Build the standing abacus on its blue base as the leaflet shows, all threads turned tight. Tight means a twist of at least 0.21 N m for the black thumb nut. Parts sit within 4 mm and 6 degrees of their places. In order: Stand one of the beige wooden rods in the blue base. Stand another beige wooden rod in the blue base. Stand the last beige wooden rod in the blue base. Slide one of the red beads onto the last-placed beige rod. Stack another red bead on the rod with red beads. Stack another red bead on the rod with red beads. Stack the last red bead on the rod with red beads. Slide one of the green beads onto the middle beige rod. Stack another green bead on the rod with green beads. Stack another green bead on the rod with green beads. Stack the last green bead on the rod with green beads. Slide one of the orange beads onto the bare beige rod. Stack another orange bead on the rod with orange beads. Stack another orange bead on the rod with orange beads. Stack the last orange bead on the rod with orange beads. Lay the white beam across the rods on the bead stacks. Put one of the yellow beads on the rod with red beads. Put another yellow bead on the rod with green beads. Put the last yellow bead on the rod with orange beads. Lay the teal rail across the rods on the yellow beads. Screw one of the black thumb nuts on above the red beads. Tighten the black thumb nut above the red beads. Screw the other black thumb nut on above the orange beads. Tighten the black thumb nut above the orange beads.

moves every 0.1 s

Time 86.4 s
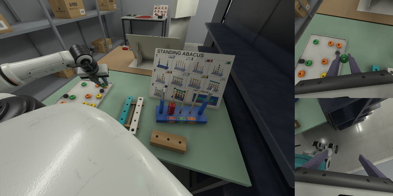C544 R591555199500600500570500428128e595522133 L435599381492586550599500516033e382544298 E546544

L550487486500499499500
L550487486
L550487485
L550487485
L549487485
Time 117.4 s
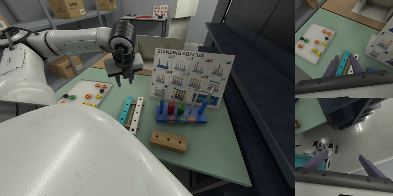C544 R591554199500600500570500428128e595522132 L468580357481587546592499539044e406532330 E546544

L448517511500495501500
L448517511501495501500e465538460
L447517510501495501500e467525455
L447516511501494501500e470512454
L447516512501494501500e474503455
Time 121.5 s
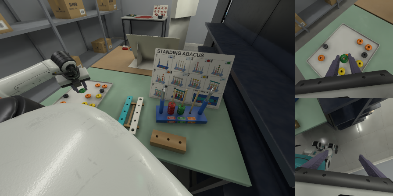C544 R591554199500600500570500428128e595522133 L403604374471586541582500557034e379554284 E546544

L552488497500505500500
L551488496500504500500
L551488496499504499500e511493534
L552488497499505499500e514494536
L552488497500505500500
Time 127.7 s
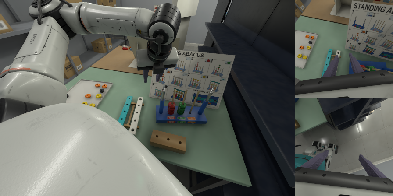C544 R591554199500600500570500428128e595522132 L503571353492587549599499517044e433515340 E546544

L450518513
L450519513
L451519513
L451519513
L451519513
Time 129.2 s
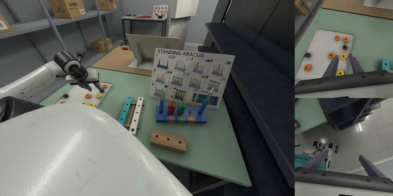C544 R591554199500600500570500428128e595522133 L421603374492587549598500517044e381562283 E546544

L454518512e499505482
L464514509e500503489
L476509506e500501494
L488504503e500501498
L497501501
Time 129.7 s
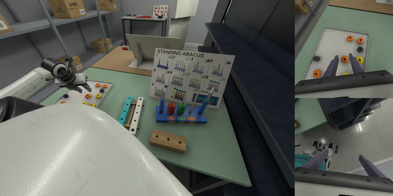C544 R591554199500600500570500428128e595522133 L402611379492587549598500517044e381563277 E546544

hold
hold
hold
hold
L500511500
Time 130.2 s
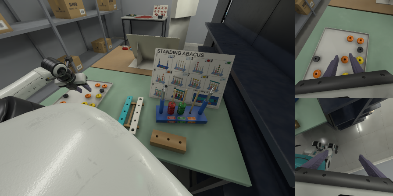C544 R591554199500600500570500428128e595521133 L402611380491586550598500518044e381563277 E546544

L501522501500501500500
L500523500
L500517500
L500509500e500498501
L501503500e499496501
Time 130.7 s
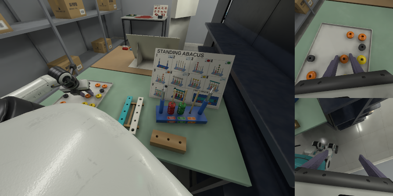C544 R591554199500600500570500428128e595522133 L402620380492586550599500517044e381564276 E546544

hold
hold
L500500500500500500460
L500500500500500500460
L500500500500500500460
L500500500500500500466
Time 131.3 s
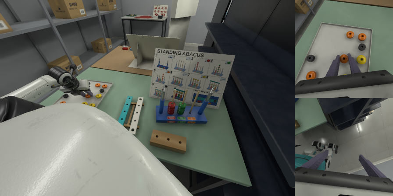C544 R591554199500600500570500428128e595522133 L402620380492586550599500517033e381563276 E546544

hold
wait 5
L506483499
L515467499
L530468497e500494515
L542477496e503497522
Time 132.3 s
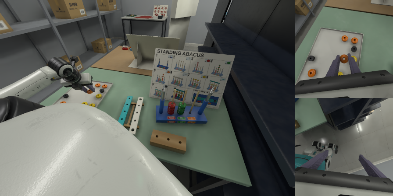C544 R591554199500600500570500428128e595522133 L412609379492586550599500517033e380561279 E546544

L549483496e504495527
L551486495e506491533
L551487494e508490536
L551487494e511488539
L552487495e515485543
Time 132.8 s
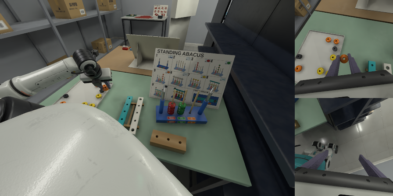C544 R591555199500600500570500428128e595522133 L437602376491586550599500517033e384556298 E546544

L552487495
L551487495
L551487494
L552487494
L551487495
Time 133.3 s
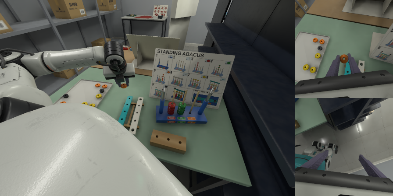C544 R591555199500600500570500428128e595522133 L465594373491586550599501517033e398541323 E546544

L551487494499500499500
L551486493
L551486492e548468525
L551487491e550470520
L551486489e550473515
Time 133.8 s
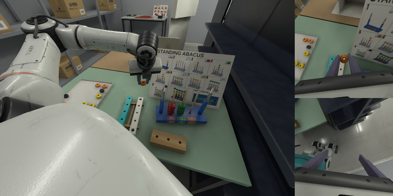C544 R591555199500600500570500428128e595522133 L496586368491587549598501518033e424523339 E546544

L550487487e550476510
L549487486
L549486485
L549486483
L549487483
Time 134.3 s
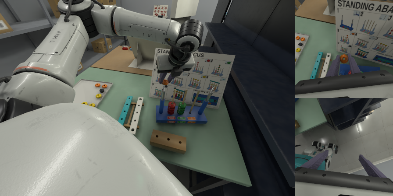C544 R591554199500600500570500428128e595521133 L523578360491587549598501518033e453512342 E546544

L548487483e548487492
L548487483e547488488
L548486483
L546487484
L538490487
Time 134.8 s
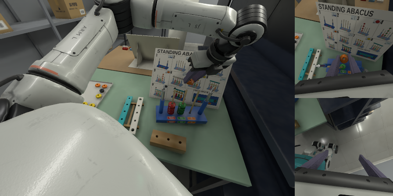C544 R590554199500600500570500428128e595521133 L549571351490587549598501518033e480507335 E546544

L527493490
L514496495
hold
hold
L500500500
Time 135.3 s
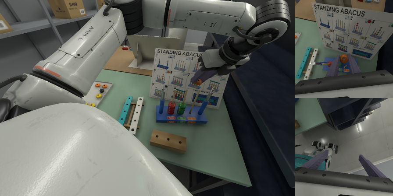C544 R591554199500600500570500428128e595521132 L554570349491587549598500517033e487507332 E546544

L501500498
L501502486
L501504475
L500507479
L500509489
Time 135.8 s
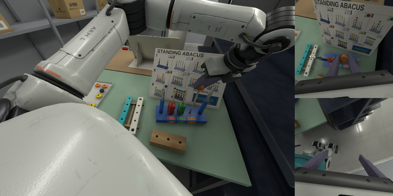C544 R591554199500600500570500428128e595522133 L554572342492586550599500517033e489507331 E546544

L500513496
L501517500
L502528503
L503539504
L503547503
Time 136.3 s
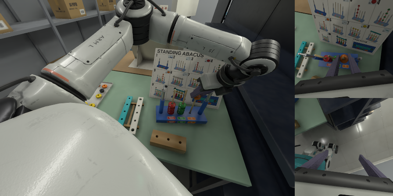C544 R591554199500600500570500428128e595522133 L555585342491587549598500517033e491513332 E546544

L502551502e508523503
L501551501e507522502
L501548500e507523501
L500538499e505520501
L500526499500500499510e504513500
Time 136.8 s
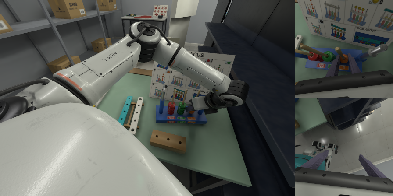C544 R591554199500600500570500428128e595522132 L556612342491587549598500517033e496526332 E546544

L500513500500500499506
hold
hold
L500500500
hold
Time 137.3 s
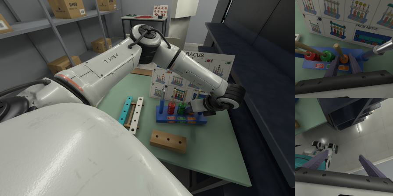C544 R591554199500600500570500428128e595522133 L556614342492587549598500517039e496527332 E546544

hold
hold
hold
L500480500
L500460500
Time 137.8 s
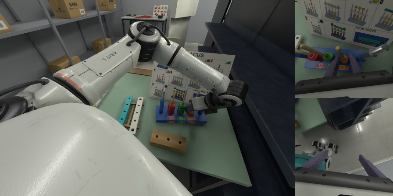C544 R590554199500600500570500428128e595522132 L556611342492587549598500517039e495525332 E546544

L500448500
L499446500
L500445500
L499446501500500501506
L492450504
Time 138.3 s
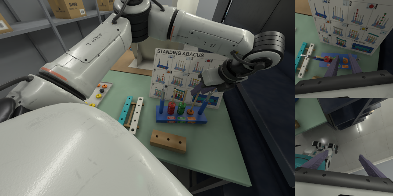C544 R591554199500600500570500428128e595522133 L556581342492587549599500517039e490511331 E546544

L482458508
L468478514
L456499520e457496516
L451511523
L451513523
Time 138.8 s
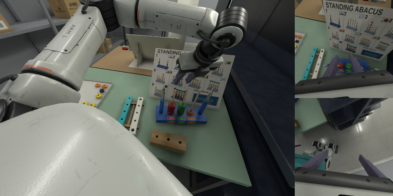C544 R591555199500600500570500428128e595522132 L534573352492587549599500517045e471507338 E546544

L451514522
L452514522
L451515522
L451515522e449514500
L451515522
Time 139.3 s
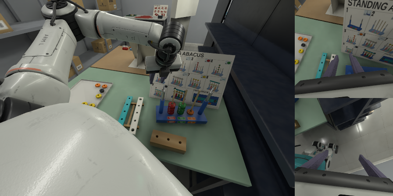C544 R591555199500600500570500428128e595522132 L510580363492587549599500517045e442515342 E546544

L452514522
L452514522
L451514522
L451515521
L451514522
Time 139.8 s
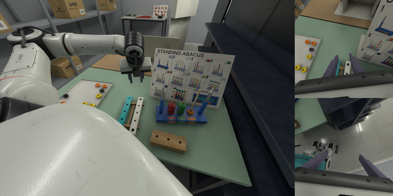C544 R591554199500600500570500428128e595522132 L483588375492587549599500517045e414529335 E546544

L451514522
L451514522
L451515522
L451515522e474525471
L451514521e480524473
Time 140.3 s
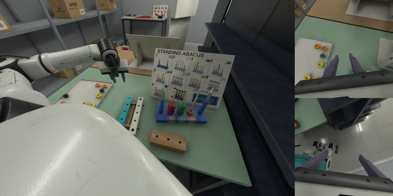C544 R591554199500600500570500428128e595522132 L456597387492587549599500517045e395544319 E546544

L452514521e484521475
L451515522
L451514522
L451514521
L452514522e494508487
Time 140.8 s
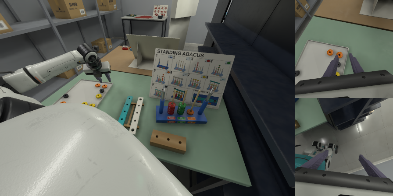C544 R591555199500600500570500428128e595522132 L426606400492587549599500517045e388552307 E546544

L453514521e497508492
L456513520e498504495
L467509515e499502497
L479505509501499501500e500500500
L491502505e500501499
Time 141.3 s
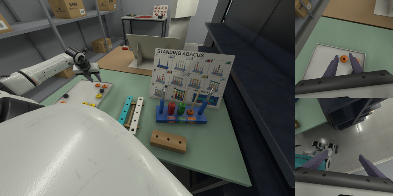C544 R591554199500600500570500428128e595522132 L409611408492587549599500517045e387554305 E546544

L497501502
L500500500500500500500
hold
L500501500
L500511500
L500521501
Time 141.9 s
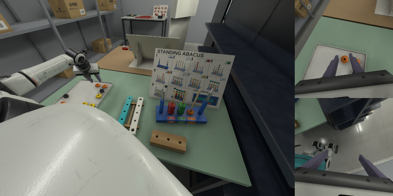C544 R591555199500600500570500428128e595522133 L408613408491587549598500517045e387554305 E546544

L500522501
L500517501
L500509500
hold
hold
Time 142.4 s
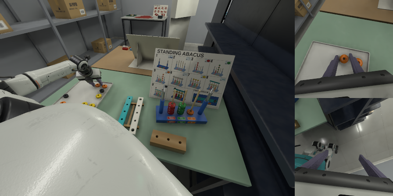C544 R591555199500600500570500428128e595522132 L408620408491587549598500517045e387554305 E546544

hold
L500500500500500500460
L500500500500500500460
L500500500500500500460
hold
L500500500500500500464
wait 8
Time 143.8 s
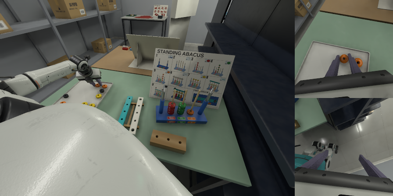C544 R591555199500600500570500428128e595522133 L408620408491587549598500517035e387554305 E546544

L507483497e500502499
L515467494e500501500
L529467489e500498501
L541477483e503496507
L547483481e504495509
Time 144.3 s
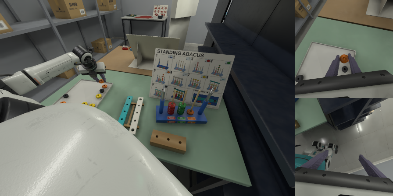C544 R591555199500600500570500428128e595522133 L420608403491586549598500517035e387554306 E546544

L549485481e506492513
L549487481e508489517
L549487480e511488520
L549487480
L549486481
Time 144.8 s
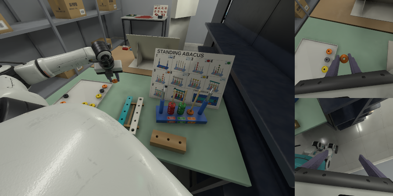C544 R591555199500600500570500428128e595522133 L450599392491586550598500518035e392548315 E546544

L549488480
L550488480
L549487480
L549486480
L549486480
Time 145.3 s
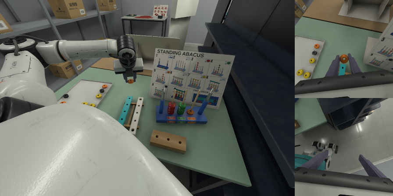C544 R591555199500600500570500428128e595522133 L474593382491586549598500518035e407534331 E546544

L549487480e542471523
L549487480e544469519
L549486481
L549486480
L549487480
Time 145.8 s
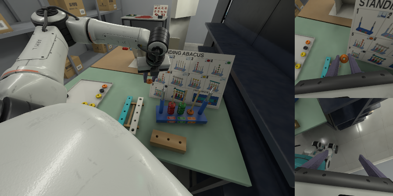C544 R591554199500600500570500428128e595521133 L504584370490586549598501518035e433519341 E546544

L549487480
L549486480e549481500
L549486481e549482496
L549486481e548485493
L549487480
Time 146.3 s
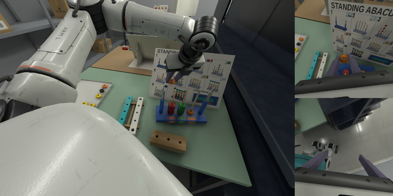C544 R591554199500600500570500428128e595521133 L531576359490587549598501518035e461509340 E546544

L548487480
L547487481
L544488482
L534491486
L522494492
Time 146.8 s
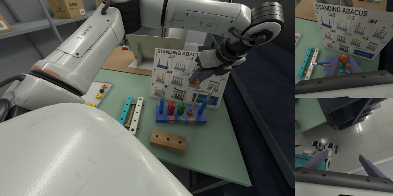C544 R590554199500600500570500428128e595521133 L553570350490587549598501518035e485506332 E546544

L510497497
hold
hold
hold
L502502488
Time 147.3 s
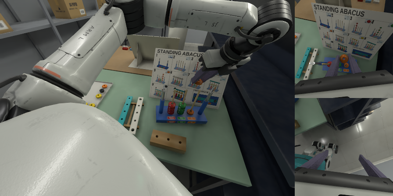C544 R591554199500600500570500428128e595522132 L555570349491587549598500518035e487506331 E546544

L504504477
L503507481
L501510491
L500513498
L500515500
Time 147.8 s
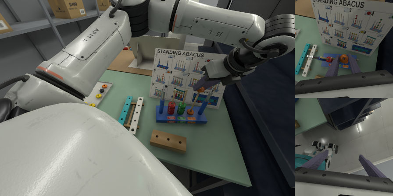C544 R591554199500600500570500428128e595522132 L556575342491587549598500518035e490508330 E546544

L500524500
L500534500
L501542500
L501546500e506518503
L500546499
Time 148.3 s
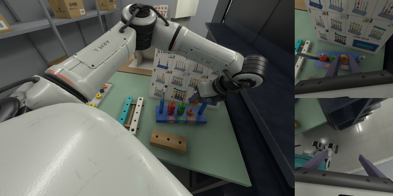C544 R591555199500600500570500428128e595522132 L556596342490586549598501518035e493516332 E546544

L500543499
L500534500
L501522500500500499510
L500511500500500499504
L500503500
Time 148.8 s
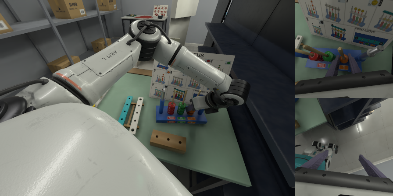C544 R591555199500600500570500428128e595522133 L556610342491586550598500518035e496524332 E546544

hold
hold
hold
hold
L500481500
L500461500
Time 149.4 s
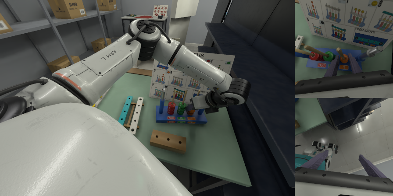C544 R591555199500600500570500428128e595522132 L556609342491586549598500518039e495523332 E546544

L500449500
L499447500
L500447501
L498449502500500501505e491474494
L486458506
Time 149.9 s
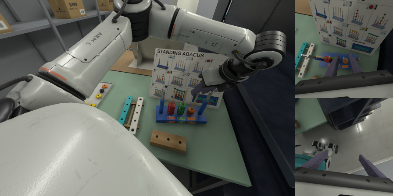C544 R591555199500600500570500428128e595522132 L555578342492587549599500517039e490509330 E546544

L473470512
L462489519
L455505522
L453514522
L454515522
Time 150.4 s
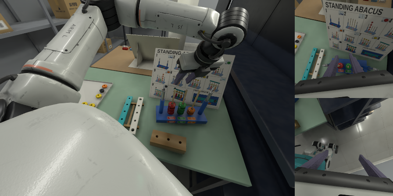C544 R591554199500600500570500428128e595522132 L537573351492587549599500517044e468507338 E546544

L454515522
L453516522e451511507
L453516522
L453515522
L453515522
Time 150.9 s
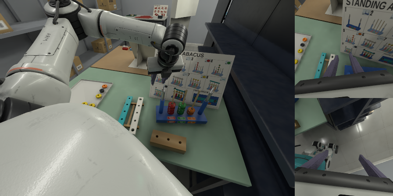C544 R591554199500600500570500428128e595522133 L509582364492587549599500517044e441515342 E546544

L453515522
L453515522
L454515523
L454515522
L453515522
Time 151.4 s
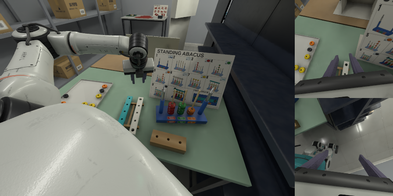C544 R591554199500600500570500428128e595522132 L483590376492587549599500517044e414529335 E546544

L453515522
L453515522
L453515522
L453515522e476523474
L453515522e480524475
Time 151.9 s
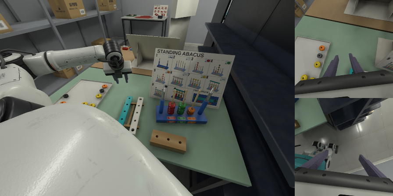C544 R591554199500600500570500428128e595522133 L457599388491587549599500517044e396543321 E546544

L454515522e483521476
L453515522e486514479
L453514522e489511482
L454514522e492510485
L458513520e495508489
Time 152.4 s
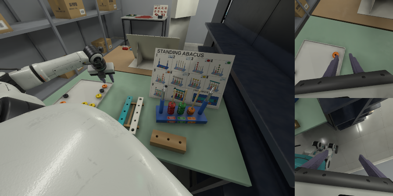C544 R591554199500600500570500428128e595522133 L432607400492587549599500517044e389551310 E546544

L468511515
L479507509
L490503504
hold
hold
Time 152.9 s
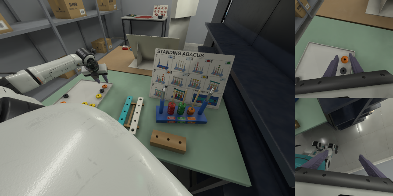C544 R591555199500600500570500428128e595522132 L421611405492587549599500517044e388553308 E546544

hold
hold
L500511500
L500522501
L500522501
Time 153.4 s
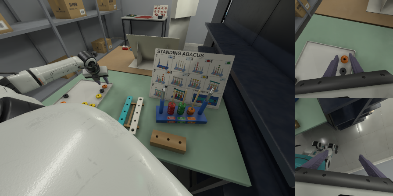C544 R591555199500600500570500428128e595522133 L422616405491587549599500517044e388552308 E546544

L500517500e501503501
L500509499
hold
hold
L500500500
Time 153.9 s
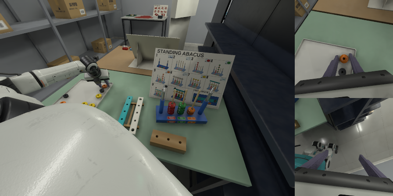C544 R591554199500600500570500428128e595521133 L422620405491587549599500517044e388552308 E546544

L500500500500501500460
L500500500500500500460
L500500500500500500460
hold
hold
